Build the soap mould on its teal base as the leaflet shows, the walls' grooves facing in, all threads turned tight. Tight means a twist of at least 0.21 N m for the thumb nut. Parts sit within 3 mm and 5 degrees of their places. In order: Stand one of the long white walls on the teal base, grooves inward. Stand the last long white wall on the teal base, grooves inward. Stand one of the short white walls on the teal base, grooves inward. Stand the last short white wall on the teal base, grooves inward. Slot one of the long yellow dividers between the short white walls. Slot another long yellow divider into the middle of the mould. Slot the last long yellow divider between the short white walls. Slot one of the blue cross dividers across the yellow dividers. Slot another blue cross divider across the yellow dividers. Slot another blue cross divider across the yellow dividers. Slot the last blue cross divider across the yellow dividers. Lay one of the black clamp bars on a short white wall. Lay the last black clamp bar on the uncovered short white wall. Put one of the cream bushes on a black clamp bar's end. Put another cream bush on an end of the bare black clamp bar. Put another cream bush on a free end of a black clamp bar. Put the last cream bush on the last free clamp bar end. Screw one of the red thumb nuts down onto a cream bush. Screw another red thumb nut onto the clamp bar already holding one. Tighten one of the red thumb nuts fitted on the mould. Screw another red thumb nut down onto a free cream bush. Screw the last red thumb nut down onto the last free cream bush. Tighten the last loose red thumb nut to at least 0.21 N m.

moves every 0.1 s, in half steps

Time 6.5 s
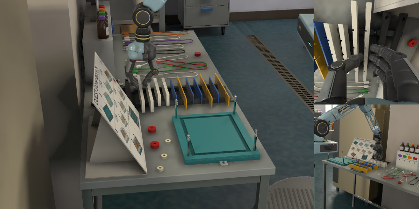C527 R478699687493600500401493489014t500480676i530518678m500518678r470518678e561546685

R496522500501500494500
R496516500501500494500
R494510499501500494500
R496510500501500494500
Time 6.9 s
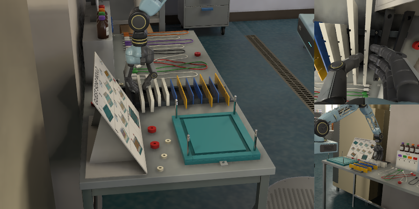C527 R477704687499600500401499489014t500480676i530518678m500518678r470518678e558550684

hold
R500506500
hold
hold
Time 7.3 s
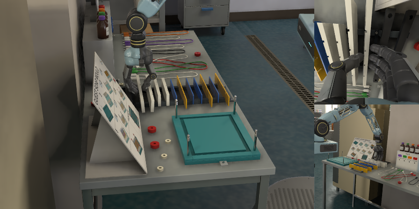C527 R477705687500600500401500489014t500480676i530518678m500518678r470518678e557552684

hold
Rt500503500i500497500m500497500r500497500
Rt500504500i500495500m500495500r500495500
Rt500504500
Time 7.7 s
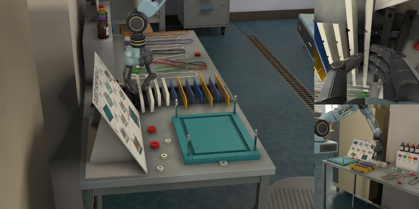C527 R477705687500600500401500489011t500482676i530516678m500516678r470516678e557552684

Rt500498500i500495500m500495500r500495500
Rt500504498i500498499m500498499r500498499
Rt500514494i500495497m500494497r500494497
Rt500523490i500492496m500491496r500491496
